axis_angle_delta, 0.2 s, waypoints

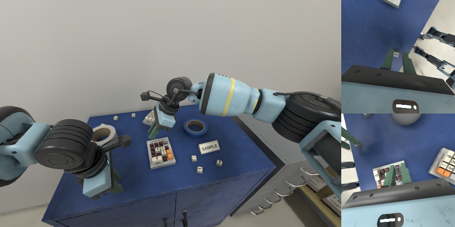R 534 27 76, -5 49 -87, 100 10 0, 17. L 377 130 41, 5 -17 -98, -95 -31 0, 25. Base. Camera 195 -9 436, 78 -8 -62, -11 -99 0

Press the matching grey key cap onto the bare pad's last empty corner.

right position: -0.9 0.7 -1.4; rotation: 0.39 -0.04 0.92 3.8; gripper: 1.4
left position: 0.0 0.0 0.0; rotation: 0.86 0.50 -0.02 0.1
